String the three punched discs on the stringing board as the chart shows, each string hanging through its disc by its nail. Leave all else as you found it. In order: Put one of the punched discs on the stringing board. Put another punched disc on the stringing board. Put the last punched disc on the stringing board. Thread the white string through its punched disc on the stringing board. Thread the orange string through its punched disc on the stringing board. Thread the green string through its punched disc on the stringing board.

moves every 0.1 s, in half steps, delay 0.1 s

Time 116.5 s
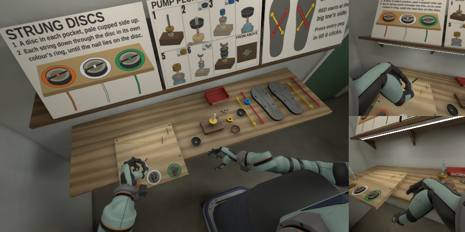C557 R530684308429565472463500593039t513504605i512575605m505537562e643662287 L462639291552564556574500432000t515467590i516458592m505463556e471577188

hold
L502498499
hold
L502498499
L503500498
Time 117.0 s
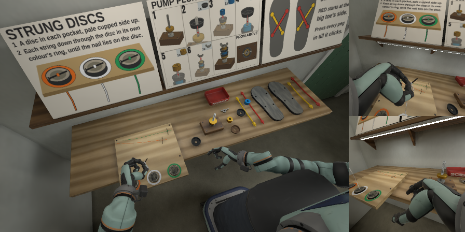C557 R530684308429565472463500593039t513504605i512575605m505537562e643662287 L463639291552564556574500432000t515467590i516458592m505463556e471577188

hold
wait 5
L502498499
hold
hold
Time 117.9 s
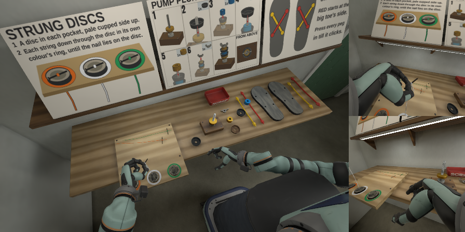C557 R530684308429565472463500593039t513504605i512575605m505537562e643662287 L463640291552564556574500432000t515467590i516458592m505463556e471578188

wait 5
L501498502
hold
hold
L503498501
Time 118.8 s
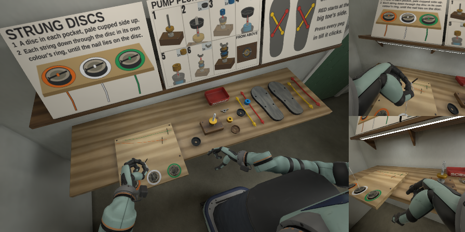C557 R530684308429565472463500593039t513504605i512575605m505537562e643662287 L462640291552564556574500432000t515467590i516458592m505463556e471578188

L503500501
L502500499
L502500499
L503500498
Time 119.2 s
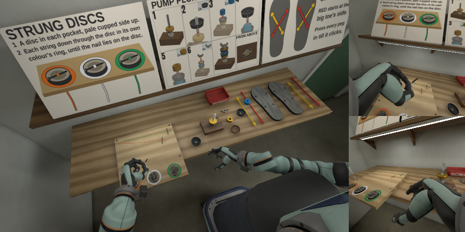C557 R530684308429565472463500593039t513504605i512575605m505537562e643662287 L462641291552564556574500432000t515467590i516458592m505463556e471578188

hold
hold
hold
L503500501
L502502499
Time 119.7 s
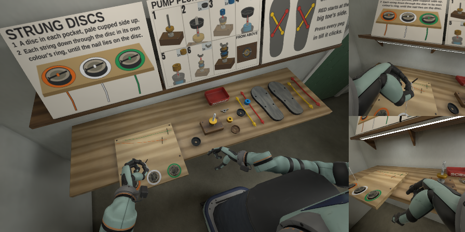C557 R530684308429565472463500593039t513504605i512575605m505537562e643662287 L463642291552564556574500432000t515467590i516458592m505463556e471579188

L502500499
L502500499
L503502501
L503502501
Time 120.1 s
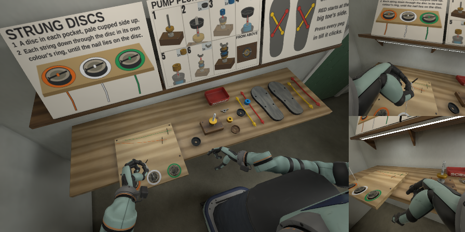C557 R530684308429565472463500593039t513504605i512575605m505537562e643662287 L462642291552564556574500432000t515467590i516458592m505463556e471580188

L502502499
hold
hold
L502498499
hold
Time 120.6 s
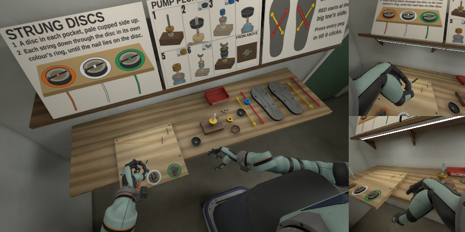C557 R530684308429565472463500593039t513504605i512575605m505537562e643662287 L462644291552564556574500432000t515467590i516458592m505463556e471581188

hold
L504500500
L505502497
L503504498
L503508498
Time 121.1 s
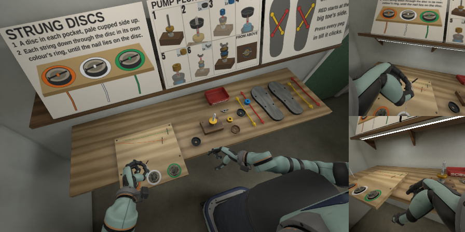C557 R530684308429565472463500593039t513504605i512575605m505537562e643662287 L462644291552564556574500432000t515467590i516458592m505463556e471581188

L502512499
L502514499
L501516497
L501516497
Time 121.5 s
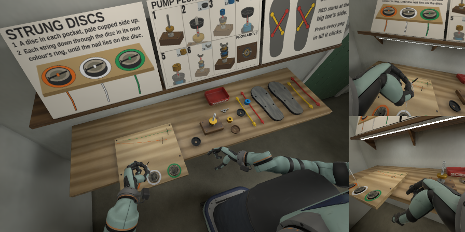C557 R530684308429565472463500593039t513504605i512575605m505537562e643662287 L463647291552564556574500432000t515467590i516457592m505463556e471584188

L501516497
L502516499
L502508499
L502500499
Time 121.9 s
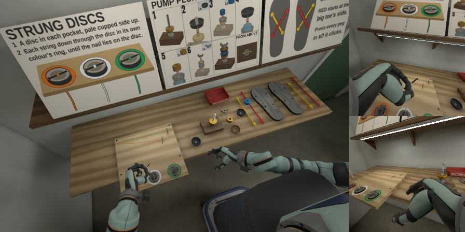C557 R530684308429565472463500593039t513504605i512575605m505537562e643662287 L462652290552564556574500432000t515467590i516457592m505463556e471588188

hold
hold
L502502499
L502510499
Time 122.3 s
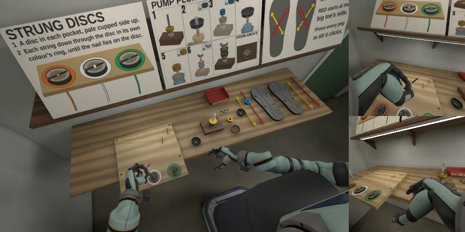C557 R530684308429565472463500593039t513504605i512575605m505537562e643662287 L462653290552564556574500432000t515467590i516457592m505463556e471589188

L500514500
L501520497
L502526499
L502530499
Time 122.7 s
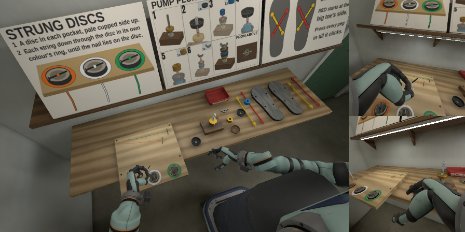C557 R530684308429565472463500593039t513504605i512575605m505537562e643662287 L462658290552564556574500432000t515467590i516457592m505463556e471594188

L502536499
L502542499e503538505
L503546501e502538508
L501548502e506542506
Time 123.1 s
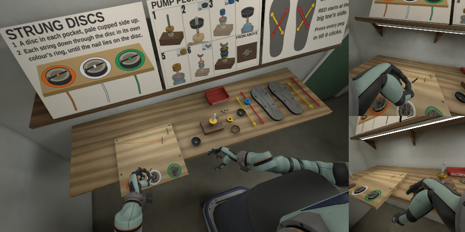C557 R530684308429565472463500593039t513504605i512575605m505537562e643662287 L462668290552564556574500432000t515467590i516457592m505463556e471603189

L500548500i501504497e510548506
L502550499e511548507
L502550499m500500499e512546509
L503550501t500497499i501505497e514546508
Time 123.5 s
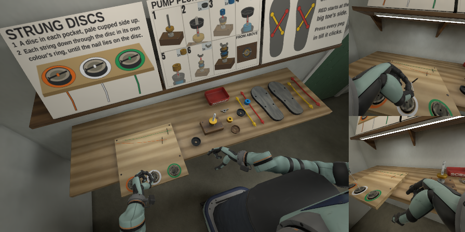C557 R530684308429565472463500593039t513504605i512575605m505537562e643662287 L462679290552564556574500432000t515467590i516458592m505463557e473611190

L503550501m500500498e517546509
L502546499e517542509
L501534497e514532508
L502524499e510522506
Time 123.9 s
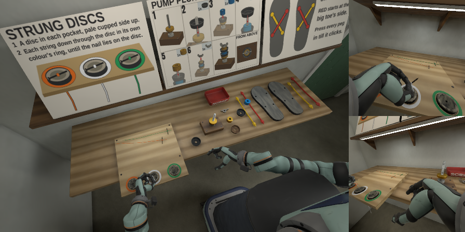C557 R530684308429565472463500593039t513504605i512575605m505537562e643662287 L462690290552564556574500432000t515467590i516458592m505463555e477622193

L502512499e505512504
Lt500499500i500503498m500500501e502502499
hold
Lm500500502
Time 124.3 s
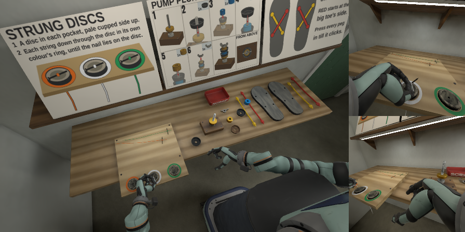C557 R530684308429565472463500593039t513504605i512575605m505537562e643662287 L462693290552564556574500432000t514467590i516458592m506463555e478625193

hold
hold
hold
L503500501492500509500
